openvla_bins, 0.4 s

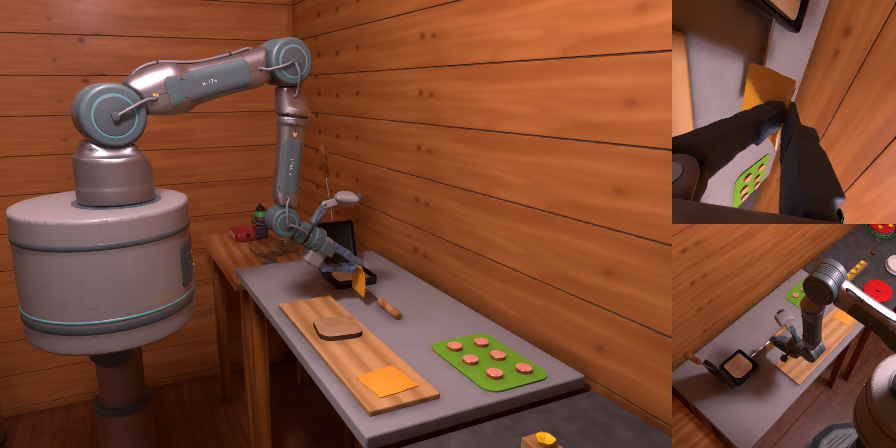R 56 110 1438, 76 48 44, 53 -85 1, 1. Base. Camera 568, 0 -97 -24

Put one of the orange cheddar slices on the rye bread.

138 110 202 128 127 127 0 128 128 128
